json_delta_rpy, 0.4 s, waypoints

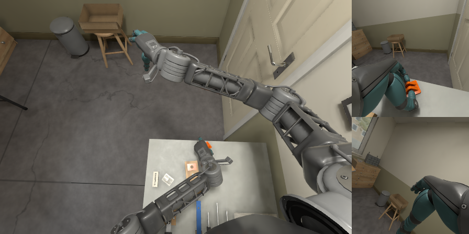R 661 -129 363, 53 17 -83, 84 -1 54, 96, tips 15 -12 123, 21 106 124, 4 106 125, -13 107 122. L 268 -247 6, 4 -41 -91, -100 -8 -1, 15, tips 17 -26 107, 18 -67 108, 6 -44 75, -10 -40 66. Base. Camera 208 -28 844, 31 -18 -93, -50 -87 0

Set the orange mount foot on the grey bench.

{"right": {"position": {"x": -0.2, "y": -0.1, "z": 0.6}, "rotation": {"roll": 0.3, "pitch": 0.4, "yaw": 0.0}}, "left": {"position": {"x": 0.1, "y": 0.0, "z": 0.3}, "grip": 0.08, "thumb": {"thumb_x": -0.1, "thumb_y": -4.1, "thumb_z": -0.7}, "index": {"index_x": 0.0, "index_y": 8.1, "index_z": 0.1}, "middle": {"middle_x": 0.3, "middle_y": 0.1, "middle_z": 0.2}, "ring": {"ring_x": 0.0, "ring_y": 0.0, "ring_z": 0.1}}}
